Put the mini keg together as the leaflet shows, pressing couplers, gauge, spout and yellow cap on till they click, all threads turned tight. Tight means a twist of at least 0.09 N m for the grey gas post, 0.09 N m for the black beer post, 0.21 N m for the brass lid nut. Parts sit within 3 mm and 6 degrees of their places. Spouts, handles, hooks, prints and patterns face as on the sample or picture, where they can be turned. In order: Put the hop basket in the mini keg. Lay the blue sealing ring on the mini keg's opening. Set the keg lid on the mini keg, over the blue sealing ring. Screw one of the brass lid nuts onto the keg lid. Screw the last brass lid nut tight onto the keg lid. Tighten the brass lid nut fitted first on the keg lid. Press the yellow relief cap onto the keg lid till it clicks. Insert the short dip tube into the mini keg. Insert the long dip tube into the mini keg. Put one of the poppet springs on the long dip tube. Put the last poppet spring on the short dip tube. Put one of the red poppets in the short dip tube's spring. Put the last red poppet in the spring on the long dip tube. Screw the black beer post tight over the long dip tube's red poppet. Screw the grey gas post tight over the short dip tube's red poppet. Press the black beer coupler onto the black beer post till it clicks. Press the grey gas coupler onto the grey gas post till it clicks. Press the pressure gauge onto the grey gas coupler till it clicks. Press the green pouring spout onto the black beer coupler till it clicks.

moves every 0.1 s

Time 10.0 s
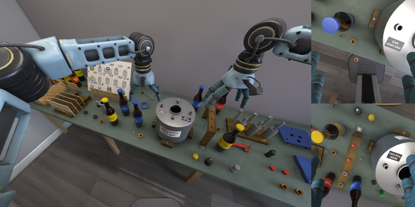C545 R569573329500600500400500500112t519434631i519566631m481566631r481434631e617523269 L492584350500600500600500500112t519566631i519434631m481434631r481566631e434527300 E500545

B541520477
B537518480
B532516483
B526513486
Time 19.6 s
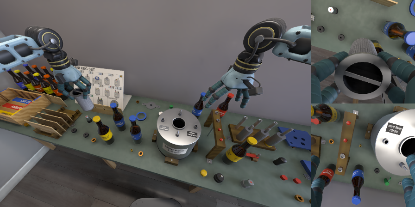C545 R569573329500600500400500500112t519434631i519566631m481566631r481434631e617523270 L420580349500600500600500506037t519526631i519473631m481473631r481526631e393532276 E500545

L530464468
L526470472
L520477478499500500500
L512486486
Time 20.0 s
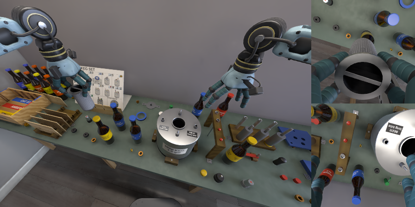C545 R569572329500600500400500500112t519434631i519566631m481566631r481434631e617523270 L429568339500600501600500507037t519526631i519473631m481473631r481526631e392528273 E500545

hold
hold
L501499499
hold
hold
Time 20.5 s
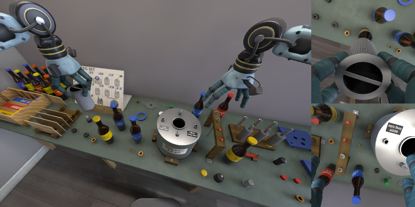C545 R569572329500600500400500500112t519434631i519566631m481566631r481434631e617523270 L431566337500600500600500507037t519526631i519473631m481473631r481526631e392527273 E500545

B501501497
B506505487
B512510472
B518514457
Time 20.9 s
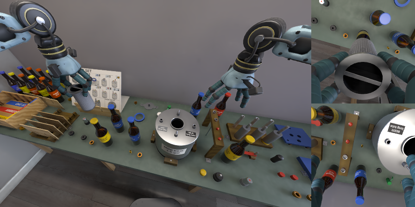C545 R569572330500600500400500500112t519434631i519566631m481566631r481434631e616523271 L431565337500600500600500507037t519526631i519473631m481473631r481526631e392527274 E500545

B523518446
B528521437
B530523431
B531523428
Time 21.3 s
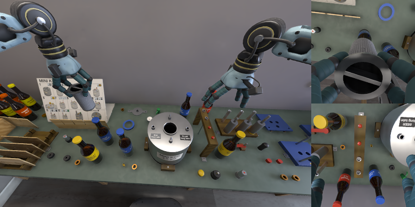C545 R569573330500600500400500500112t519434631i519566631m481566631r481434631e617523270 L431566337500600500600500507037t519526631i519473631m481473631r481526631e393527273 E500545

B531523428
B530522432
B527520439
B522517448
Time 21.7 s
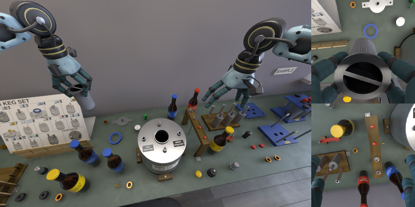C545 R569572329500600500400500500112t519434631i519566631m481566631r481434631e617523269 L431566337500600500600500507037t519526631i519473631m481473631r481526631e393527273 E500545

B517513460
B511508474
B504504489
hold
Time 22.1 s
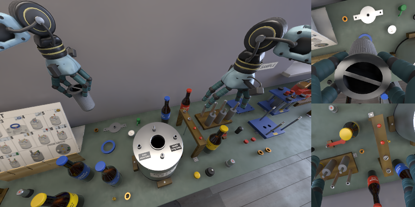C545 R569572329500600500400500500112t519434631i519566631m481566631r481434631e617523268 L431566336500600500600500507037t519526631i519473631m481473631r481526631e392527272 E500545

Lt499492498i501513496m501513496r501489497
hold
hold
hold
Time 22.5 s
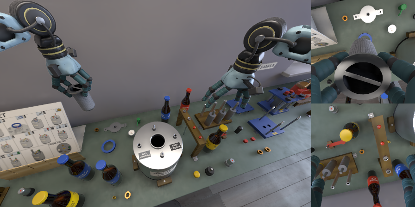C545 R569572330500600500400500500112t519434631i519566631m481566631r481434631e617523270 L431566337500600500600500507036t519526631i519474630m481473630r481527630e392527273 E500545

hold
hold
L511500494500498500500
L524502490500495500500
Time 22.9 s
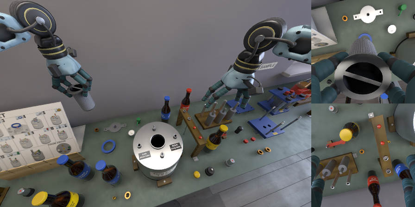C545 R569572329500600500400500500112t519434631i519566631m481566631r481434631e617523270 L432566337500600500600500507036t518526631i519474630m481473630r481527630e392527273 E500545

L540504484500491500500
L552504480500489500500
L559505477500487499500
L563505475500487499500e521484514
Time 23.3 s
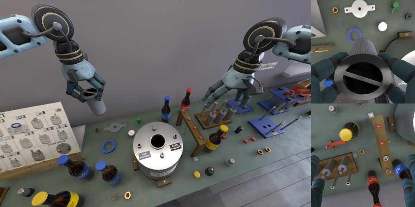C545 R569572329500600500400500500112t519434631i519566631m481566631r481434631e617523270 L447567331500600500598500519036t518526631i519474630m481473630r481527630e396525276 E500545

L564506474500486499500
L564506474500486499500
L564506474500486499500
L565506475500486499500
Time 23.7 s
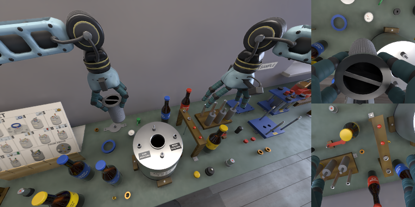C545 R569572329500600500400500500112t519434631i519566631m481566631r481434631e617523270 L466569324500600501595500533036t518526631i519474630m481473630r481527630e405519282 E500545

L565506475500486499500e542481518
L565506474500486499500
L563507474500487499500
L560510476501487499500
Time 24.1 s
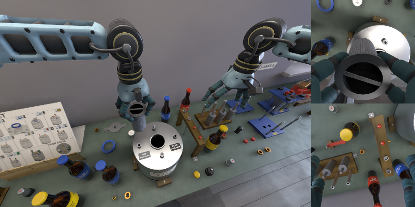C545 R569573329500600500400500500112t519434631i519566631m481566631r481434631e617523270 L491572315499600501587500549036t518526631i519474630m481473630r481527630e420513287 E500545

L551520480500489499500
L539529484500491499500
L523533490
L511531494e513505507
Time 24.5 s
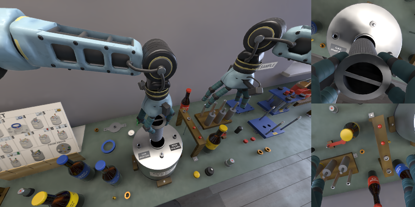C545 R569573330500600500400500500112t519434631i519566631m481566631r481434631e616523270 L505579310499600501581500558036t518526631i519474630m481473630r481527630e432512292 E500545

L503521497
hold
hold
hold
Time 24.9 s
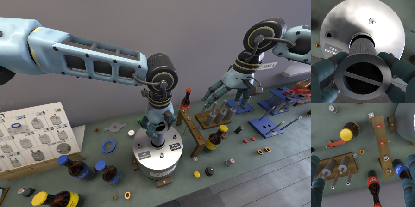C545 R569573329500600500400500500112t519434631i519566631m481566631r481434631e617523270 L507586309500600501581500559036t518526631i519474630m481473630r481527630e434513293 E500545

hold
hold
hold
L498500499
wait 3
L498504500501499499500
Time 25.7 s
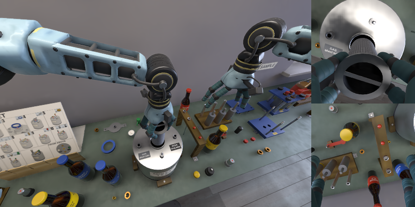C545 R569573329500600500400500500112t519434631i519566631m481566631r481434631e616523270 L507586309500600501581499559036t518526631i519474630m481473630r481527630e434513293 E500545

L498508500501498499500
L498512500
L498514499500499500500
L498520499
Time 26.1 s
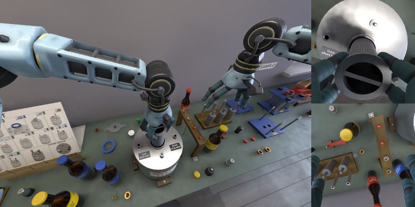C545 R569573330500600500400500500112t519434631i519566631m481566631r481434631e617523270 L506590309501600501580499560036t518526631i519474630m481473630r481527630e434514293 E500545

L499525499
L499531499
L499532499
L499531499
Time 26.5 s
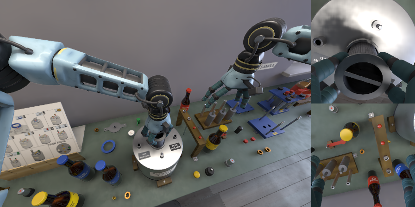C545 R569573329500600500400500500112t519434631i519566631m481566631r481434631e616523270 L506599309500600501580499560036t518526631i519474630m481473630r481527630e435517296 E500545

L499525498
L499516498
hold
hold
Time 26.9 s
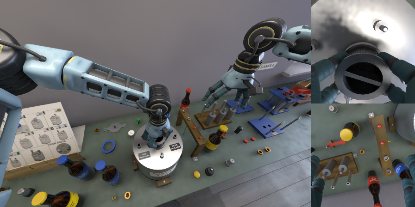C545 R569573329500600500400500500112t519434631i519566631m481566631r481434631e616523270 L506606309500600501580499560036t518526631i519474630m481473630r481527630e437520298 E500545

L499500499
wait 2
L499502499
L499504498t500494499i501510498m501510498r501492499
L499504498499501500500t500498500i500503500m500503500r500497500
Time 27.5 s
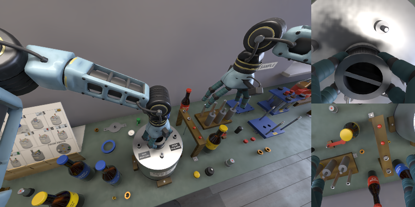C545 R569573329500600500400500500112t519434631i519566631m481566631r481434631e616523270 L506607309500600501580499560037t519526631i519474630m481473630r481527631e437520298 E500545

L499503499t500501500i500499500m500499500r500501500
Lt500503500i500497500m500497500r500503500
Li500497500m500497500
hold
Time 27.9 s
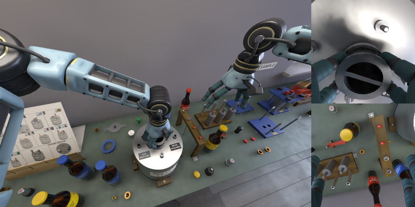C545 R569573330500600500400500500112t519434631i519566631m481566631r481434631e616523270 L506607309500600500580500560041t519529631i519472630m481471630r481530631e437521298 E500545

Lt500504500i500495501m500496500r500503500
L498502499t500504500i500493501m500494501r500504500
Lt500504500i500492501r500504500
Lt500502500i500490501m500498501r500503500
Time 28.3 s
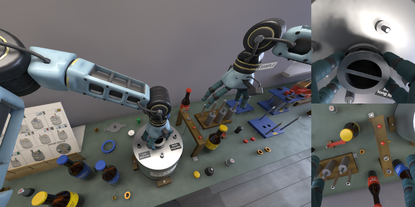C545 R569573330500600500400500500112t519434631i519566631m481566631r481434631e616523270 L506608309500600500580500560051t519534631i519467631m481466631r481534631e437521298 E500545

L499501499t500502500i500492501m500498500r500503500
L499501499t500502500i500498500m500499500r500503500
Li500501500
L499501499
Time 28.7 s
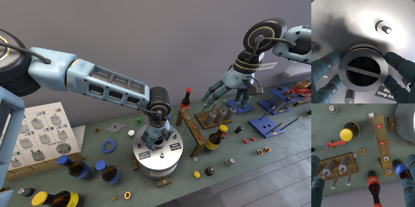C545 R569573329500600500400500500112t519434631i519566631m481566631r481434631e616523270 L506608309500600500580499560057t519536631i519463631m481464631r481537631e437521298 E500545

Lt500507500i500495500m500493500r500508500
Lt500511500i500490500m500487500r500514500
Lt500509500r500511500
Lm500494500r500504500
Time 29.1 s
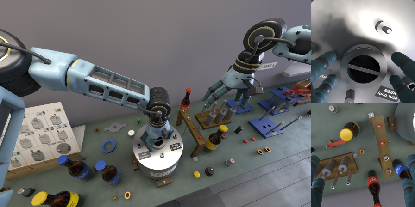C545 R569573329500600500400500500112t519434631i519566631m481566631r481434631e616523270 L506609309500600500580499560074t519546631i519455631m481453631r481548631e437521298 E500545

Lt500501500m500499500r500499500
Lm500501500
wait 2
L500500499500499500500t500498500i500503500m500503500r500497500
L501501499t500494500i500509500m500509500r500491500
Li500505500m500505500r500495500
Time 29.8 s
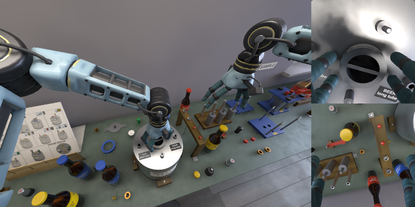C545 R569573329500600500400500500112t519434631i519566631m481566631r481434631e616523270 L507609309500600500580500560068t519542631i519459631m481458631r481542631e438521298 E500545

Lt500495500i500505500m500505500r500495500
Lt500495500i500505500m500505500r500495500
Lt500495500i500505500m500505500r500495500
Lt500495500i500505500m500505500r500495500
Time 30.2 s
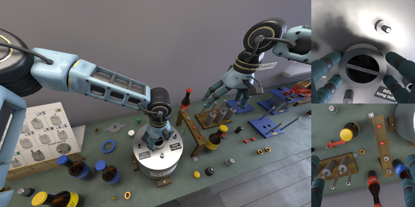C545 R569573329500600500400500500112t519434631i519566631m481566631r481434631e616523270 L507609309500600500580500560057t519536631i519463631m481463631r481537631e438521299 E500545

Lt500495500i500505500m500505500r500495500
L499500499t500499500i500499500m500501500r500495500
Lt500498500i500503500m500503500r500497500
Lt500495499i500509499m500509499r500492499
Lt500491499i500515498m500515498r500487498
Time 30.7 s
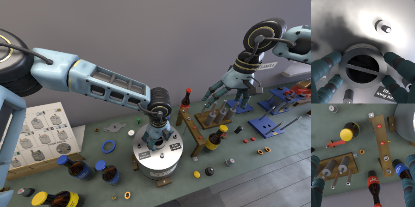C545 R569573329500600500400500500112t519434631i519566631m481566631r481434631e616523270 L507609309500600500580500560054t519535631i519464631m481464631r481535631e438522299 E500545

Li500515498m500515498r500486498
hold
L499500499500504500500
L499500499500507500500t500494499i500510498m500510498r500490498
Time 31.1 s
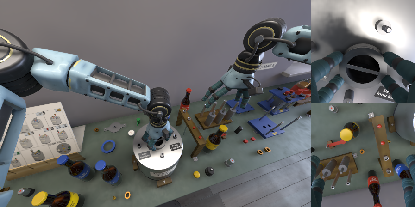C545 R569573330500600500400500500112t519434631i519566631m481566631r481434631e616523270 L507609309500600500580500560052t519534631i519466631m481465631r481534631e438522299 E500545

L499500499500507500500t500498500i500503500m500503500r500497500
Lt500501500i500499500m500499500r500501500
Lt500504500i500497500m500497500r500503500
Lt500505500i500495500m500495500r500505500
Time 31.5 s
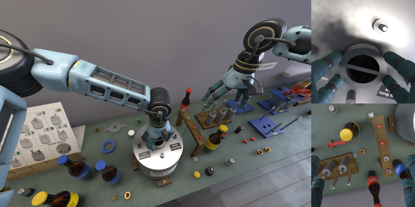C545 R569573330500600500400500500112t519434631i519566631m481566631r481434631e616523270 L507609309500600500583500555055t519535631i519464631m481464631r481535631e438522299 E500545

Lt499508500i500493500m500493500r500507500
Lt499506500i500495500m500495500
Lt499503500m500498500r500503500
hold
hold
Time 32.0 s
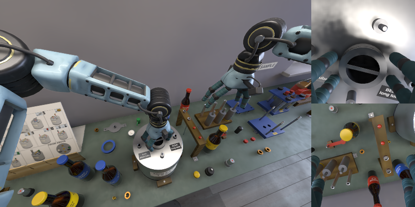C545 R569573329500600500400500500112t519434631i519566631m481566631r481434631e616523270 L507609309500600500584500555069t518542631i519458631m481458631r481542631e438522299 E500545

L499488499t500507500i500493500m500493500r500507500
L499475499
L495459500
L487451501e481481485
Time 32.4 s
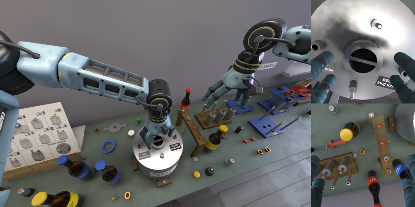C545 R569573329500600500400500500112t519434631i519566631m481566631r481434631e616523270 L506600309500600500584500555081t518549631i519452631m481452631r481548631e435520297 E500545

L470459505
L454474508
L441492511
L435505512
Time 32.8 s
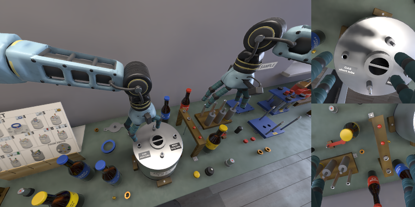C545 R569573330499600500400499500112t519434631i519566631m481566631r481434631e616523270 L491592312501600500584499555082t518549631i519451631m481451631r481548631e422516291 E500545

L434511512
L434514512e452516477
L434514511
L434514512
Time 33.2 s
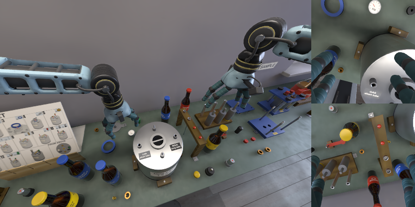C545 R569572329499600500400499500112t519434631i519566631m481566631r481434631e617523270 L469596317501600500584499555082t518549631i519451631m481451631r481548631e404522283 E500545

L434515512
L435516512e463530473
L438522511e467533474
L442529510e472537477
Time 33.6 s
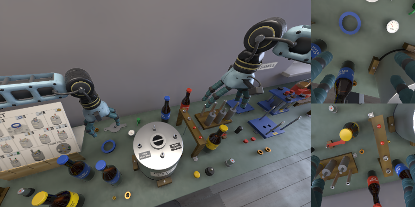C545 R569572330500600500400500500112t519434631i519566631m481566631r481434631e617523270 L448602321502600500584499555082t518549631i519451631m481451631r481548631e391531273 E500545

L451540508e480533483
L462548506e486534490
L475555504
L485559502
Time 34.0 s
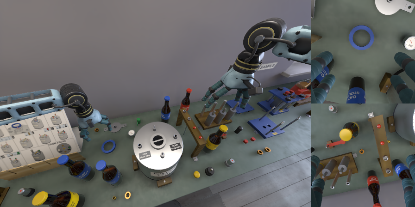C545 R569573330500600500400500500112t519434631i519566631m481566631r481434631e617523270 L436616324501600500584499555082t518549631i519451631m481451631r481548631e385543269 E500545

L493561500e502523509
L497561499
L499561499
L500558498
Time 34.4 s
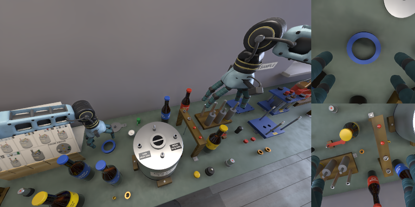C545 R569572330500600500400500500112t519434631i519566631m481566631r481434631e617523270 L434638324500600499584500555082t518549631i519451631m481451631r481548631e386550273 E500545

L500550498
L500539498
L500524498
hold
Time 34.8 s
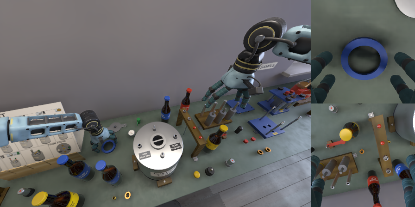C545 R569572329500600500400500500112t519434631i519566631m481566631r481434631e617523270 L434651324500600500584500555082t518549631i519451631m481451631r481548631e389555277 E500545

hold
hold
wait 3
L501499500
hold
